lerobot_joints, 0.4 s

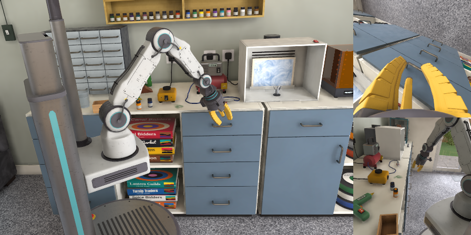R joints 2 33 111 8 -93, 576 -18 426, 49 -2 -87, -87 -3 -48, 40. Torso joints 252. Camera -202 -1026 987, 42 82 -40, 88 -48 -5
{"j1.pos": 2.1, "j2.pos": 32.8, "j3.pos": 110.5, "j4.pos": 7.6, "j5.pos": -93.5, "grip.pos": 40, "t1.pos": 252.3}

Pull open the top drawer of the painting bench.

{"j1.pos": 0.5, "j2.pos": 39.9, "j3.pos": 109.1, "j4.pos": 1.4, "j5.pos": -91.9, "grip.pos": 55, "t1.pos": 252.2}
